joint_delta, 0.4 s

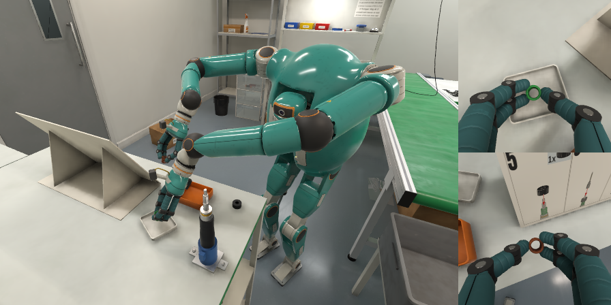R joints 73 63 -70 110 49 -66 148, 558 -197 89, 55 5 -84, 23 -97 9, 12, tips 0 -15 145, 12 14 147, -12 14 146. L joints 91 25 -88 63 -122 55 -33, 667 14 46, 55 -5 -83, -23 -97 -10, 13, tips 0 16 146, 12 -14 147, -12 -14 146. Torso joints 471. Base. Camera 772 503 551, -50 -68 -53, -82 58 2

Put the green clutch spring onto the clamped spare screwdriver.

R499500500499500500500488t500505498i500497499m500495498 L554593523670517617602487t500495498i500504498m500503499 B500500500
